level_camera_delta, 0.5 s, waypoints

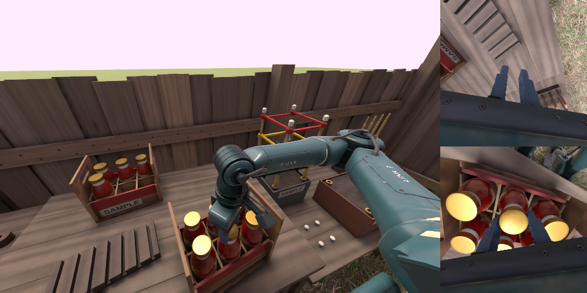R 24 376 221, 0 100 0, -55 0 -84, 45. L -429 283 128, 0 100 0, -34 0 -94, 20. Base. Camera 563, 0 50 87, 100 0 0

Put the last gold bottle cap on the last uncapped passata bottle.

R500509500500507500490 L500500500 B500500500
